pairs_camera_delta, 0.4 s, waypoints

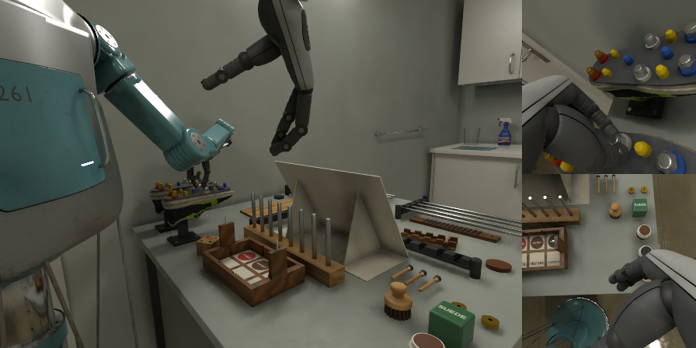R -20 -79 386, -66 61 44, 74 63 22, 96, tips 15 -12 123, 21 106 124, 4 106 125. L -229 39 1104, 4 98 19, 99 -2 -10, 4, tips 15 -34 124, 16 -61 125, 6 -44 74. Base. Camera 416, -4 -98 -18

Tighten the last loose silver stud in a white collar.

R: position x=+0 y=+0 z=+0 thumb thumb_x=+0 thumb_y=+0 thumb_z=+0 index index_x=+0 index_y=+0 index_z=+0 | L: position x=-1 y=+0 z=+1 rotation rx=+0.7 ry=+17.1 rz=+3.2 grip=-4 thumb thumb_x=+2 thumb_y=-20 thumb_z=-7 index index_x=+4 index_y=+21 index_z=-8 middle middle_x=+0 middle_y=+0 middle_z=-5 | base forward=+0 left=+0 turn_left=+0.0
